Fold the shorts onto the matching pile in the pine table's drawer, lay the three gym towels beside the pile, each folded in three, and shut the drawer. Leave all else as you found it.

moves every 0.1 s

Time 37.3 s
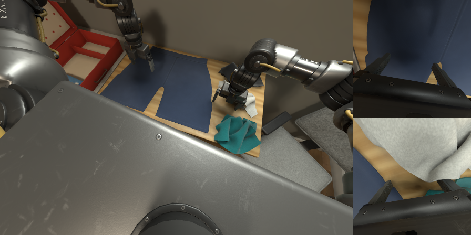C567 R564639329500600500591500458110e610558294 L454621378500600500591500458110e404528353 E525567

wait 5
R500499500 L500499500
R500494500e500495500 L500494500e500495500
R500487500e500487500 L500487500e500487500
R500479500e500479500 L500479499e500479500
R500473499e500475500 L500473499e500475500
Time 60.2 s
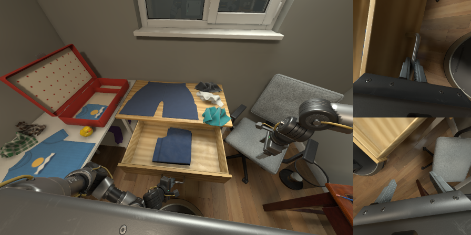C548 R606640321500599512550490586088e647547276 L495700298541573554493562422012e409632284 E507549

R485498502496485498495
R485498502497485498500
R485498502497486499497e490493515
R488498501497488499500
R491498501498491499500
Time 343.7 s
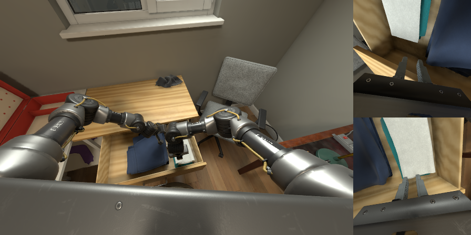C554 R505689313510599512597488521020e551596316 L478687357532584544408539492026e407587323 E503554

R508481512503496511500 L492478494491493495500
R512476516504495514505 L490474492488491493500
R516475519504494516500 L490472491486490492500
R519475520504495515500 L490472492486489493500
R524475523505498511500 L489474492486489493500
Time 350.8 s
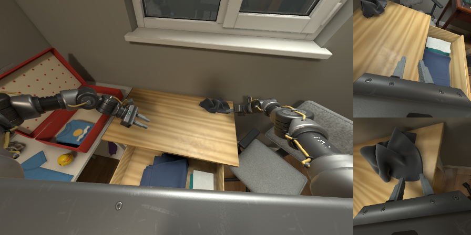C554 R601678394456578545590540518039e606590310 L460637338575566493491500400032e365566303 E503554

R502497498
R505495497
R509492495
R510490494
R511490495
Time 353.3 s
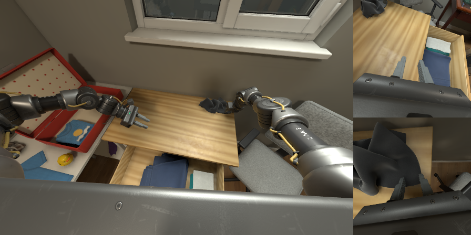C554 R601681397498594534600502502036e590586319 L460637338575566493491500400032e366566303 E503554

hold
hold
hold
R499502500500500500490
R498503500500500500490
R497503500500500500490
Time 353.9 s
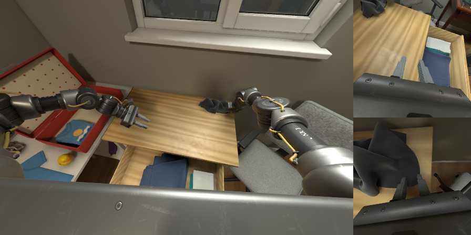C554 R601681397498594535600501502026e590586319 L460637338575566493491500400032e365566303 E503554

R496503499500500501490
R496503499500500501490
R496503499500500500490
R496503499
R496503499499500500491
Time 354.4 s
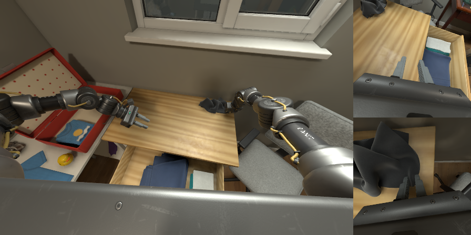C554 R599681397498594535600501501016e591585319 L460637338575566493491500400032e365566303 E503554

R496503499499500501492
R496503499500500501492
R498503499500500500495
R499502499
R500496499
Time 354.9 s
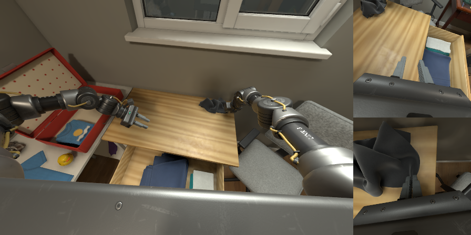C554 R598681397499594535600501501005e590585319 L460637338575566493491500400032e365566303 E503554

R500487498
R499476495
R498468491500500501490
R499477492e526478496
R500490496
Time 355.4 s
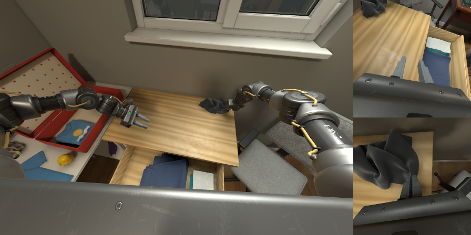C554 R598671394498594535600502501004e605575316 L460637338575566493491500400032e365566303 E503554

R499499500
hold
hold
hold
R499490498501496500500
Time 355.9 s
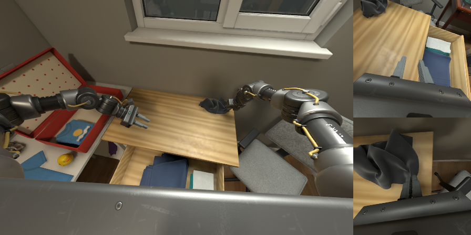C554 R598670394498594534600502501004e606574317 L460637338575566493491500400032e365566303 E503554

R497479496502493499500
R494466494503489499500
R490459491503485499500
R488455490504484498500
R487457489504484498500
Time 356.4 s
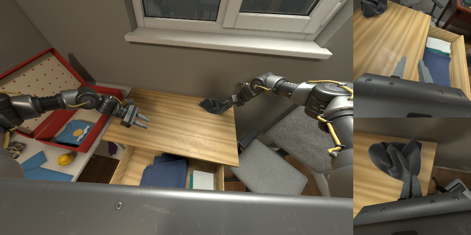C554 R594656391493592538598499519004e618562312 L460637338575566493491500400032e365566303 E503554

R485459489504483498500e519471490
R484461488503483498500
R482463487504482498500
R480464487504482499500
R478465486504481499500
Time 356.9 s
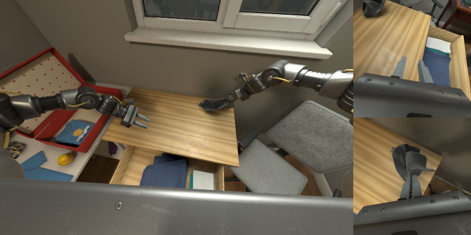C554 R585633385484589542587493549004e627549306 L460637338575566493491500400032e365566303 E503554

R476466485504481498500
R472468484505481498500e505478494
R469468484505481498500e502478496
R468469483504481498500e500482498
R467471483504481498500
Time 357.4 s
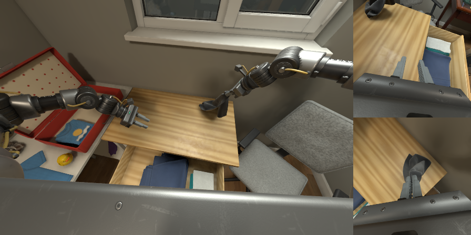C554 R571616376473587542565485574004e630539303 L460637338575566493491500400032e365566303 E503554

R466474483505481498500
R466477483505481498500
R465480483504481498500
R465482483504481498500
R465485483505481498500
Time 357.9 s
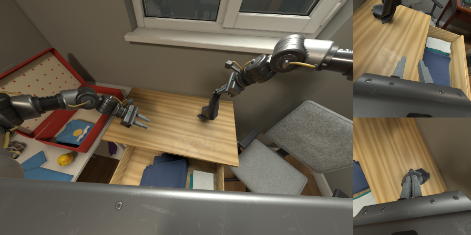C554 R553605368463585538537476590004e627534305 L460637338575566493491500400032e365566303 E503554

R465485483505481498500e490488506
R465487483505481498500e489489507
R464487482504480498500e486490509
R463488483504481498500e484491510
R462488483505481498500e481490511
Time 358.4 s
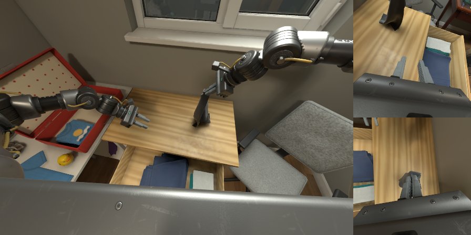C554 R534598359454583531504467594004e620528309 L460637338575566493491500400032e365566303 E503554

R461490482505481498500e481490511
R461491482505481498500
R461493482505481498500
R461495483504481498500
R468497486503485499500
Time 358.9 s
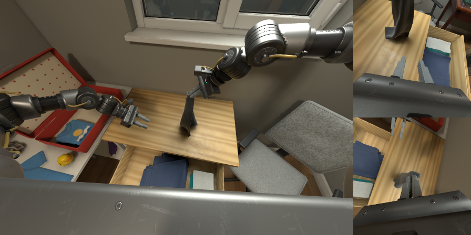C554 R514594350448583522472459587004e608524316 L460637338575566493491500400032e365566303 E503554

R477499490503489499500
R488499495502494500500
R496499498
hold
hold
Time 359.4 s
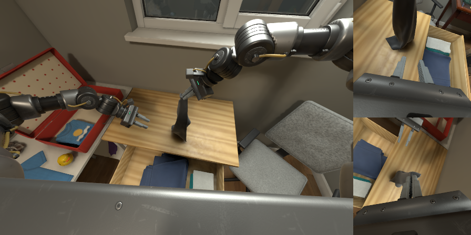C554 R508594347446582518463457583004e604524318 L460637338575566493491500400032e365566303 E503554

hold
hold
B496500496
B487500486
B474501473
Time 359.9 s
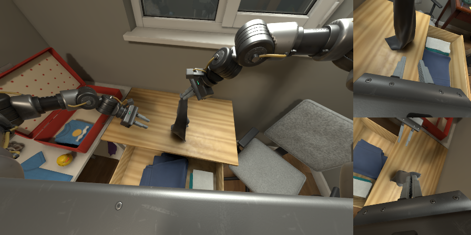C554 R508594347447583518463458583004e604524316 L460638338575566493491500400032e366566301 E503554

R502498495 B461501460
R503497493 L503497495 B451502450
R502497494 B444503442
B439504436
R500500500 L500500500 B438504437
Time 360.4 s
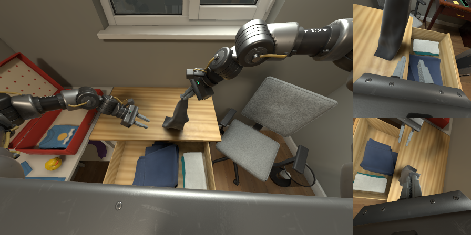C554 R508594347446582518463457583004e606524311 L460637338575566493491500400032e367566303 E503554

B440503439
B444503444
B451502450
B460502460
B473501472
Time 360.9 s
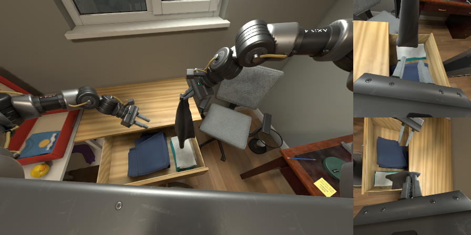C554 R508593347446582519463457582004e604525319 L460637339575566493491500400032e365566304 E503554

R498501504 L498501503 B486501486
R497501504 L497502503
hold
hold
hold
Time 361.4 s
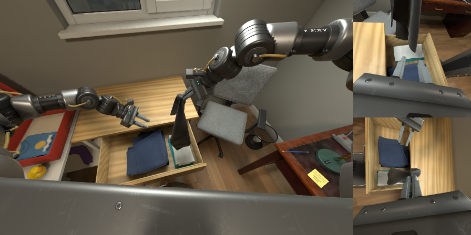C554 R508594347447583518463458583004e604524317 L460638338575566493491500400032e366566302 E503554

hold
hold
hold
hold
hold
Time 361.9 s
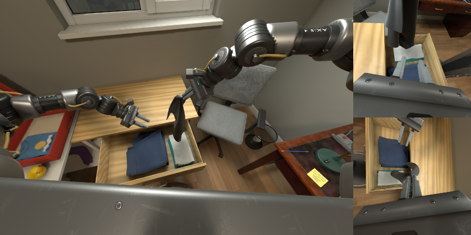C554 R508594347446582518463457583004e604524317 L460637338575566493491500400032e365566303 E503554

hold
B500500500
hold
hold
hold
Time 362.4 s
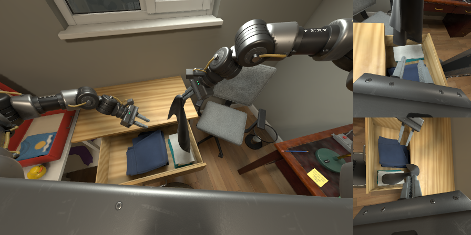C554 R508594347446582518463457582004e604524318 L460637338575566493491500400032e365566303 E503554

hold
hold
hold
hold
hold
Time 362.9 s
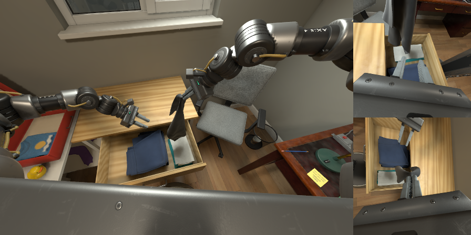C554 R508594347446582518463457582004e604524318 L460637338575566493491500400032e365566303 E503554

hold
hold
hold
hold
hold
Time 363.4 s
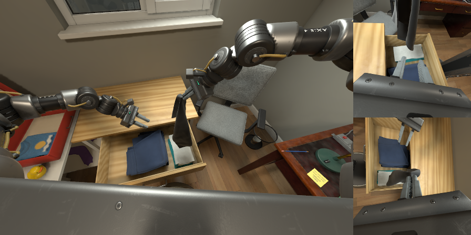C554 R508594347446582518463457582004e604524318 L460637338575566493491500400032e365566303 E503554

hold
hold
hold
hold
hold
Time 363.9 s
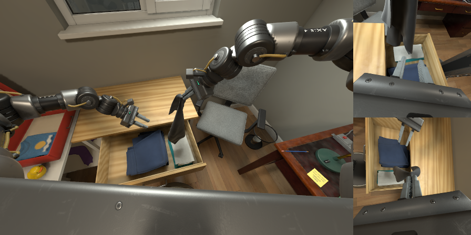C554 R508594347446582518463457582004e604524318 L460637338575566493491500400032e365566303 E503554

hold
hold
hold
hold
hold
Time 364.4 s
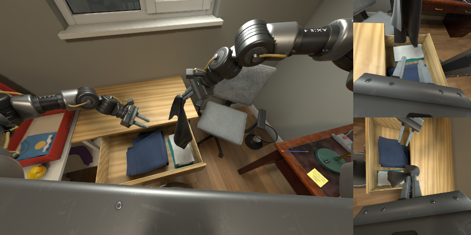C554 R508594347446582518463457582004e604524318 L460637338575566493491500400032e365566303 E503554

hold
hold
hold
hold
hold
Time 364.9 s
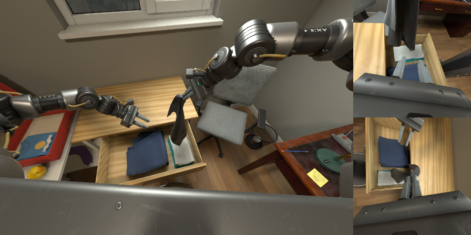C554 R508594347446582518463457582004e604524318 L460637338575566493491500400032e365566303 E503554

hold
hold
hold
hold
hold
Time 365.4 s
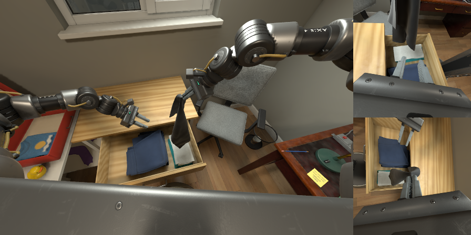C554 R508594347446582518463457582004e604524318 L460637338575566493491500400032e365566303 E503554

hold
hold
hold
hold
hold
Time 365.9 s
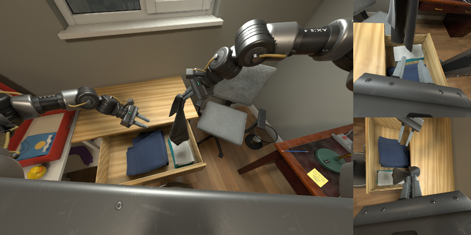C554 R508594347446582518463457582004e604524318 L460637338575566493491500400032e365566303 E503554

hold
hold
hold
hold
hold
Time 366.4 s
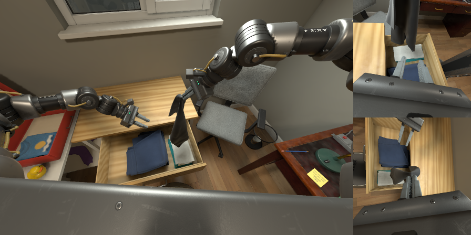C554 R508594347446582518463457582004e604524318 L460637338575566493491500400032e365566303 E503554

hold
hold
hold
hold
hold
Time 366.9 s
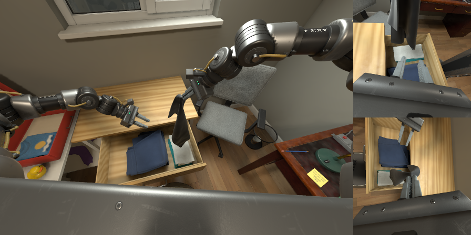C554 R508594347446582518463457582004e604524318 L460637338575566493491500400032e365566303 E503554

hold
hold
hold
hold
hold
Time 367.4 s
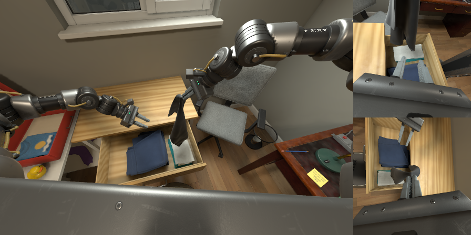C554 R508594347446582518463457582004e604524318 L460637338575566493491500400032e365566303 E503554

hold
hold
hold
hold
hold
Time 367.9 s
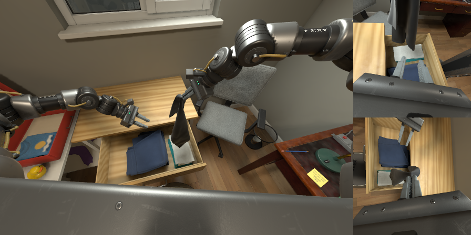C554 R508594347446582518463457582004e604524318 L460637338575566493491500400032e365566303 E503554

hold
hold
hold
hold
hold
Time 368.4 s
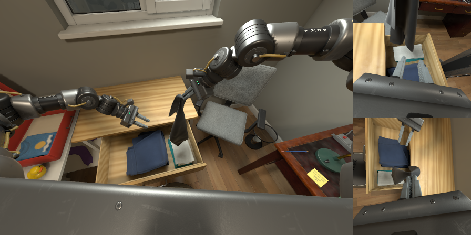C554 R508594347446582518463457582004e604524318 L460637338575566493491500400032e365566303 E503554

hold
hold
hold
hold
hold
